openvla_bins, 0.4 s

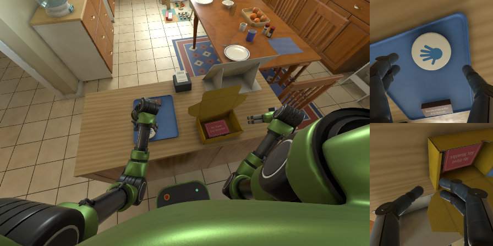R 374 -20 776, -39 7 92, -91 13 -40, 27, tips 0 -23 145, 12 22 146, -12 22 146. L -230 22 837, 0 48 88, -97 -20 11, 111, tips 0 64 146, 12 -63 146, -12 -63 147. Base. Head -12 61. Camera 1641, 0 -48 -88

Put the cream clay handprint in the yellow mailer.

128 128 128 128 128 128 55 128 128 128 128 128 128 128 128 128 128 145 157 128 128 128 229 128 128 128 128 128 128 128 128 128 128 128 128 128 128
